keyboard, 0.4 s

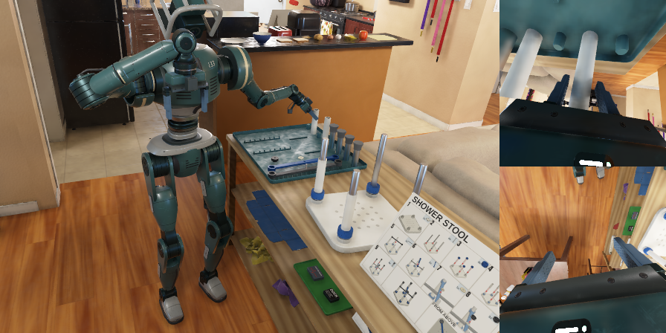R -176 430 1130, 0 100 0, 81 0 58, 110. L 401 798 2092, 70 71 7, -10 0 100, 49. Base. Camera 909, 2 48 88, 100 -4 0

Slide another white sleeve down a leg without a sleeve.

L> x40
